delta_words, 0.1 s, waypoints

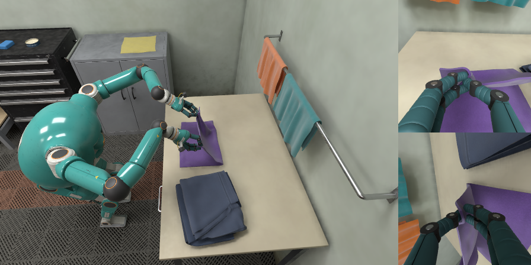R -5 857 696, 72 68 13, -67 73 -11, 0, tips 0 -9 146, 12 6 147, -12 7 148. L -23 842 909, 80 59 -1, -1 -1 -100, 0, tips 0 5 143, 12 -2 146, -12 3 144. Base. Camera 1802, 0 74 67, 100 0 0

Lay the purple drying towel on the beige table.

R left 32 down 36 near 7 tipnear 1 tipleft 2 open 1t500524486i500481490m500480489 L left 40 down 35 near 7 tipleft 2t500482489i500516491m500511494 B500500500
